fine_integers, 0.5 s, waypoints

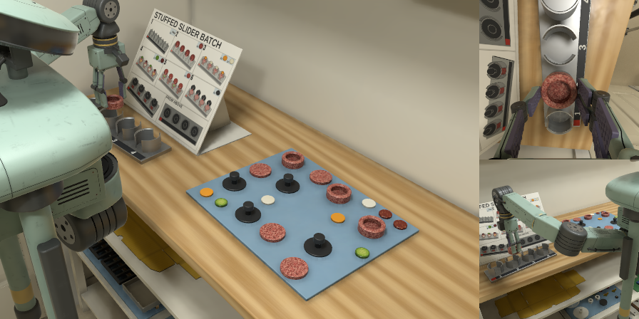R 518 456 106, 0 -1 -100, -99 -10 0, 56. Base. Camera -61 -776 757, 54 64 -54, 77 -64 2
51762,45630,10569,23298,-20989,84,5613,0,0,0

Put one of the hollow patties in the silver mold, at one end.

50561,55605,9313,23233,-21140,37,5505,-15,2,1
